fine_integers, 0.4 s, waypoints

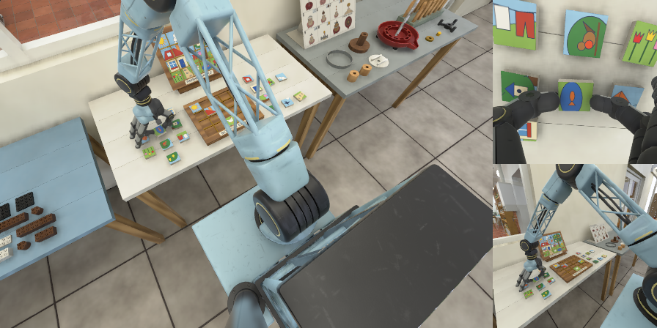R 698 182 21, 0 5 -100, -6 100 5, 39, tips 0 -32 158, 30 112 167, 0 30 160, -30 112 167. Camera -7 169 803, 38 -25 -89, -55 -83 0
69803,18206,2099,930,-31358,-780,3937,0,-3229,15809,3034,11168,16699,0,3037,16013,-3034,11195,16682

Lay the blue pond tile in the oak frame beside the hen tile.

67425,11882,5197,-3656,-31393,-967,2499,0,-2984,15698,3034,11044,16826,0,2718,15904,-3034,10924,16870
